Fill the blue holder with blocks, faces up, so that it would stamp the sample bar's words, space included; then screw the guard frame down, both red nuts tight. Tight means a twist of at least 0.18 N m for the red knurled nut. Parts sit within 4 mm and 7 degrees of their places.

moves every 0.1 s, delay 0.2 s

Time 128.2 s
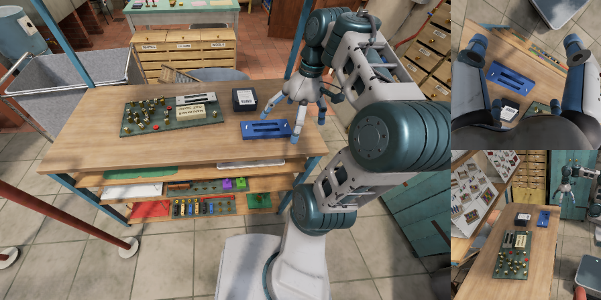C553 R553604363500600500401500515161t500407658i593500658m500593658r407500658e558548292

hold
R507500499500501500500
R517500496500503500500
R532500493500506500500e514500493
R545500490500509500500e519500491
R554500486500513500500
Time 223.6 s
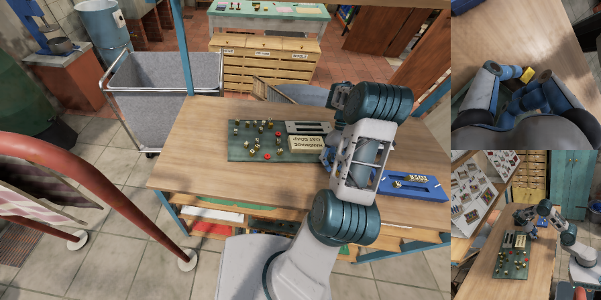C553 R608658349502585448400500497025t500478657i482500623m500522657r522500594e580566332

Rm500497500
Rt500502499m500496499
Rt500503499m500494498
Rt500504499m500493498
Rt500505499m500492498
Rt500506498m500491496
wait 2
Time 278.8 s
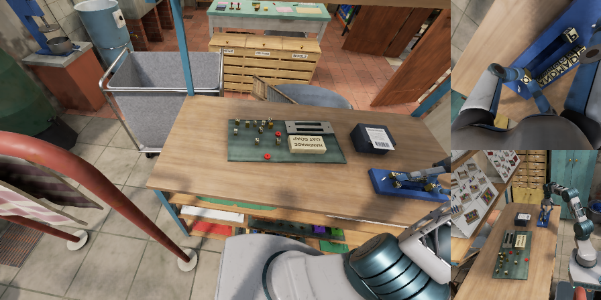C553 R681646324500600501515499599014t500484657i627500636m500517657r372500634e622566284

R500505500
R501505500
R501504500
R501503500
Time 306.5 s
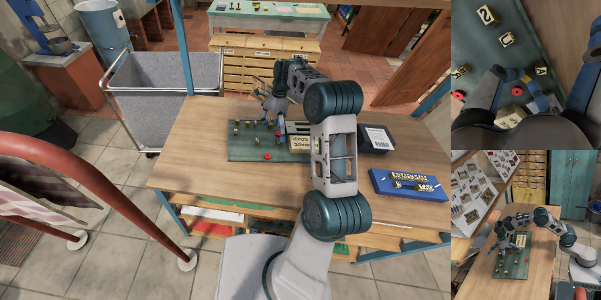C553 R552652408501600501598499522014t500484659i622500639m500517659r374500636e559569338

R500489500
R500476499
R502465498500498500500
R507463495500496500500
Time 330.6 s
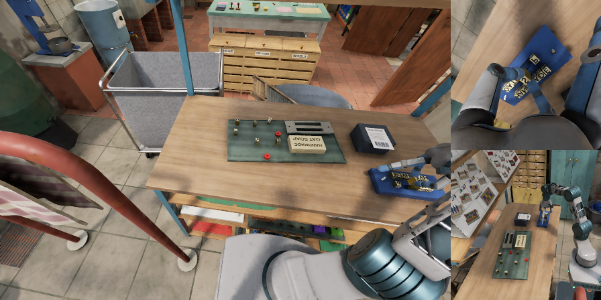C553 R664642327499600501522500598014t500484657i626500636m500516658r374500636e611558283

hold
hold
hold
hold
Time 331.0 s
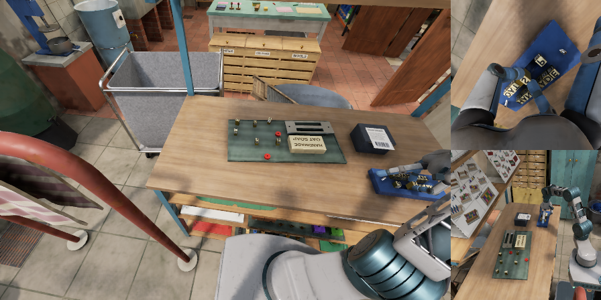C553 R666647326500600501522500598014t500484657i626500636m500516658r374500636e612559283

R501500501
R502501501499501500500
R502503501
R501504501
R501504500
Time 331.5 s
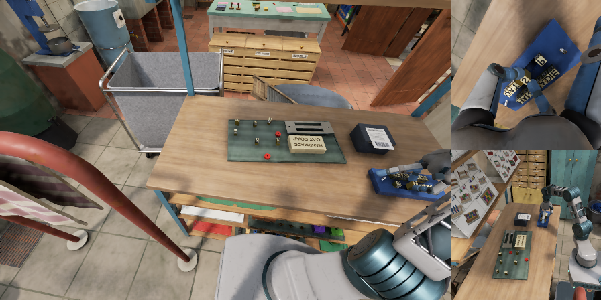C553 R666647326500600500523500597014t500484657i626500636m500516658r374500636e613559284

R501504499
R501504499
R501504500
hold
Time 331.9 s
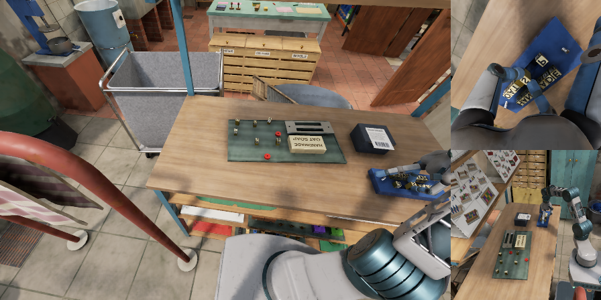C553 R666649327500600500523500597014t500484657i626500636m500516658r374500636e613560284

R500501500
hold
hold
Rt500501500m500499500
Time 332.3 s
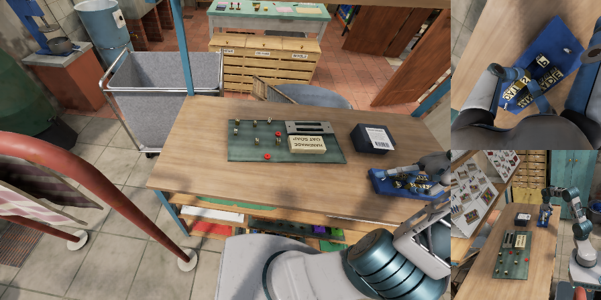C553 R667650327500600500523500597014t500484657i626500636m500516658r374500636e614560285

R500499500m500499500
R500494500t500499500m500501500
R500488500t500498499m500502499
R500481500t500496499m500504499
R498478501t500497500
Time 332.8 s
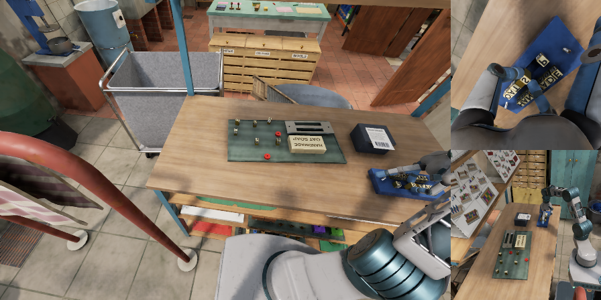C553 R667648326500600500523500597017t500482658i626500636m500518658r374500636e613560284

R492483505500498500500i499500501r501500501
R483490510500497500500
R467496519500495500500i498500502r502500502
R454499527500492500500e479492503
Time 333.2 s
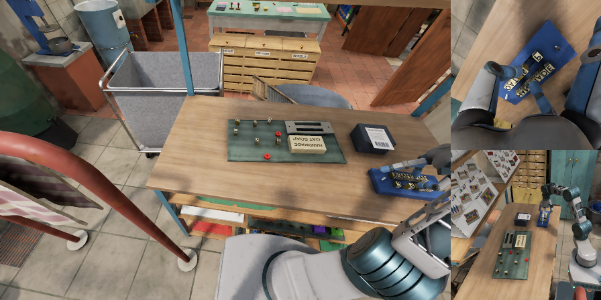C553 R664641328500600500521500598024t500479657i626500636m500521657r374500636e611558284

R446500531500489500500e478493504
R444500531500488500500
R442500533500487501500
R442500534500486501500
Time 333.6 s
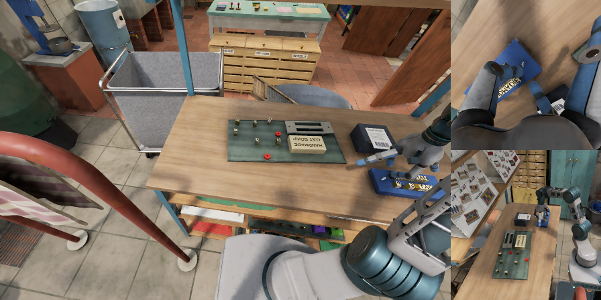C553 R645640339501600500509500600024t500479657i624500638m500521657r376500638e602555285

R442500533500485501500
R443500533500484501500
R443500533500483500500
R443500533500483500500
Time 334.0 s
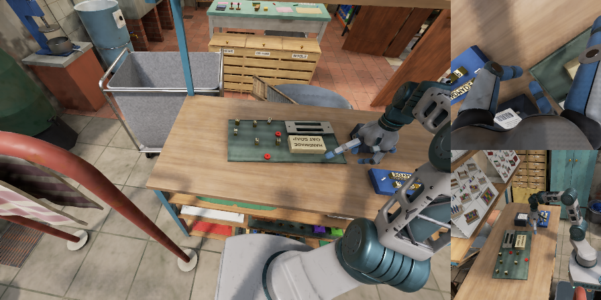C553 R620640354500600500487500599024t500479657i624500638m500521657r376500638e593553290

R442499533500482501500
R442499533500482501500
R443500533500482500500
R443501533500482500500
